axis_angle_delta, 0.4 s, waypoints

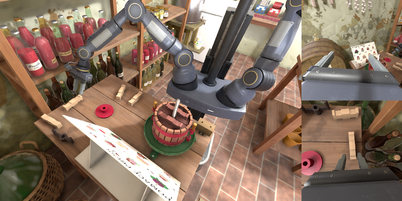R 448 -648 834, 44 -11 -89, -8 -99 8, 36. L 331 277 1201, 82 -57 -7, -57 -81 -14, 110. Base. Camera 850 -43 1439, -64 -26 -72, -44 89 7

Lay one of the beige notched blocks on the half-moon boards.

right position: 2.4 -0.6 -4.7
left position: 0.0 0.0 0.0
base: 0.0 0.0 0.0
